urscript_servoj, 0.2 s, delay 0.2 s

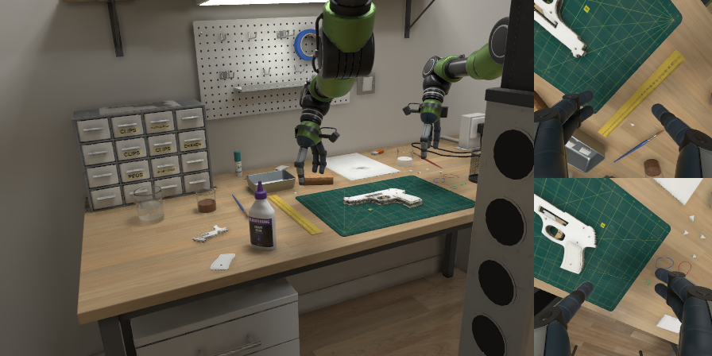R joints 8 21 60 25 -109 42, 547 -244 142, 5 -2 -100, 66 -75 5, 86, tips 0 -51 146, 12 52 147, -12 52 147. L joints -14 22 56 -23 -108 -36, 531 151 120, 4 -2 -100, -65 76 -3, 80, tips 0 49 146, 12 -48 147, -12 -48 147. Torso joints 801. Base. Camera -517 546 491, 92 -23 -32, -26 -96 -5
servoj([0.1395, 0.3714, 1.0534, 0.4402, -1.9063, 0.7385]) # right
rq_move(82) # right
set_thumb([0.000, -0.051, 0.146]) # right
set_index([0.012, 0.052, 0.147]) # right
set_middle([-0.012, 0.052, 0.147]) # right
servoj([-0.2421, 0.3785, 0.9732, -0.3969, -1.8845, -0.6298]) # left
rq_move(93) # left
set_thumb([0.000, 0.049, 0.146]) # left
set_index([0.012, -0.048, 0.147]) # left
set_middle([-0.012, -0.048, 0.147]) # left
set_torso([0.801])
set_base([0.000, 0.000, 0.0000])

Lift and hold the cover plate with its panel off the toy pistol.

servoj([0.1585, 0.3889, 1.0509, 0.5558, -1.8529, 0.9726]) # right
rq_move(67) # right
set_thumb([0.000, -0.056, 0.145]) # right
set_index([0.012, 0.055, 0.146]) # right
set_middle([-0.012, 0.055, 0.146]) # right
servoj([-0.4149, 0.4005, 0.9611, -0.6065, -1.7121, -1.0563]) # left
rq_move(103) # left
set_thumb([0.000, 0.048, 0.146]) # left
set_index([0.012, -0.047, 0.147]) # left
set_middle([-0.012, -0.047, 0.147]) # left
set_base([0.000, 0.000, -0.0001])
